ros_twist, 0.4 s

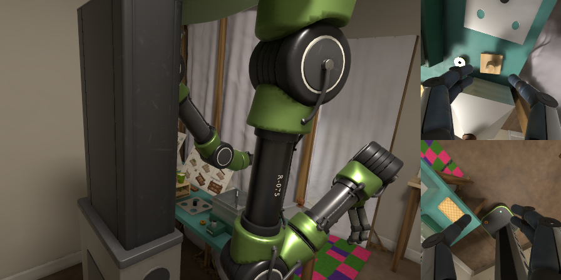R 390 -252 1072, 16 -2 -99, -57 -82 -8, 69, tips 0 -44 145, 12 43 147, -12 42 147. L 717 181 889, -4 -1 -100, 98 18 -4, 62, tips 0 40 145, 12 -39 147, -12 -39 146. Base. Camera -296 -444 1436, 65 72 -23, 75 -66 6

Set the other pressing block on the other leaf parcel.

right_twist: {linear: {x: 0.000, y: 0.000, z: 0.000}, angular: {x: 0.00, y: 0.00, z: 0.00}}
right_gripper: {position: 0.069}
right_thumb: {thumb_x: 0.000, thumb_y: 0.000, thumb_z: 0.000}
right_index: {index_x: 0.000, index_y: 0.000, index_z: 0.000}
right_middle: {middle_x: 0.000, middle_y: 0.000, middle_z: 0.000}
left_twist: {linear: {x: -0.001, y: -0.002, z: -0.010}, angular: {x: 0.00, y: 0.00, z: 0.00}}
left_gripper: {position: 0.059}
left_thumb: {thumb_x: 0.000, thumb_y: -0.011, thumb_z: 0.000}
left_index: {index_x: 0.000, index_y: 0.012, index_z: 0.000}
left_middle: {middle_x: 0.000, middle_y: 0.010, middle_z: 0.000}
cmd_vel: {linear: {x: 0.000, y: 0.000}, angular: {z: 0.000}}
